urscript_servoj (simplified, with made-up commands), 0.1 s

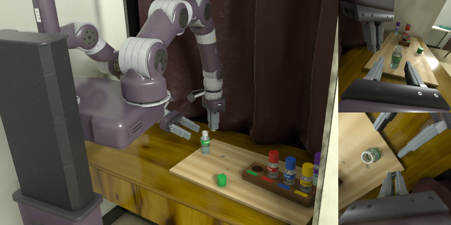R joints 3 60 22 77 1 21 34, 491 -209 92, -1 1 -100, 61 79 0, 12. L joints -17 88 37 31 -87 -72 -155, 430 -144 83, -11 -96 -26, -99 12 0, 57. Torso joints 827. Base. Camera -734 -704 770, 79 44 -42, 46 -88 -6
right: servoj([0.0479, 1.0482, 0.3849, 1.3373, 0.0137, 0.3749, 0.5956])
right: rq_move(223)
left: servoj([-0.2941, 1.5337, 0.6532, 0.5330, -1.5207, -1.2555, -2.7046])
left: rq_move(101)
set_torso([0.827])
set_base([0.000, 0.000, 0.0000])

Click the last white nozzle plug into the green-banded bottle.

right: servoj([0.0517, 0.8567, 0.4430, 1.5240, 0.0081, 0.3326, 0.3439])
right: rq_move(231)
left: servoj([-0.3085, 1.5422, 0.6499, 0.5277, -1.5072, -1.2481, -2.7047])
